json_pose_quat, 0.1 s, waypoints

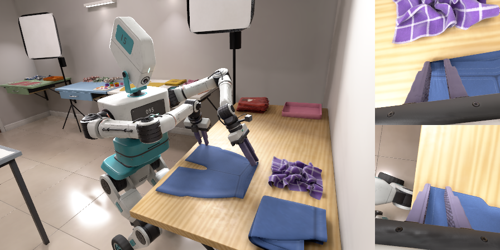R 281 225 798, -8 37 -93, 97 23 1, 29. L 593 199 799, 49 10 -86, 21 -98 1, 27. Base. Camera 1001 -646 1369, -64 67 -38, 75 66 -8
{"right": {"position": [0.281, 0.225, 0.798], "rotation": [0.150, -0.610, -0.768, -0.122], "gripper": 0.029}, "left": {"position": [0.593, 0.199, 0.799], "rotation": [0.025, -0.960, -0.104, -0.259], "gripper": 0.027}, "base": [0.000, 0.000, 0.000]}

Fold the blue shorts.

{"right": {"position": [0.281, 0.226, 0.794], "rotation": [0.148, -0.610, -0.769, -0.119], "gripper": 0.024}, "left": {"position": [0.593, 0.200, 0.797], "rotation": [0.027, -0.961, -0.104, -0.256], "gripper": 0.025}}
